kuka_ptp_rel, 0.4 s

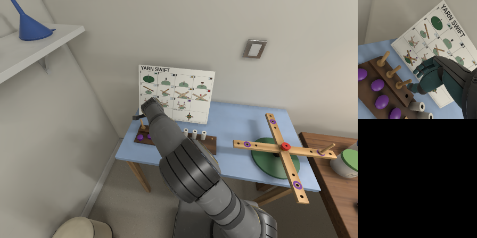R joints -78 37 -41 91 2 30 39, 462 356 122, 0 0 -100, 99 16 0, 28, tips 13 19 104, 18 59 105, 3 59 106. Torso joints 514. Base. Camera 16 173 682, 64 11 -76, 17 -99 0

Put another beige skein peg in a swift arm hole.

PTP_REL {A1 0.93, A2 2.82, A3 1.19, A4 1.09, A5 0.87, A6 -3.60, A7 0.62}
GRIP(24.7)
SET_thumb({thumb_x 0.0, thumb_y 1.5, thumb_z -0.8})
SET_index({index_x 0.0, index_y -1.5, index_z 0.0})
SET_middle({middle_x 1.0, middle_y -2.0, middle_z -1.1})
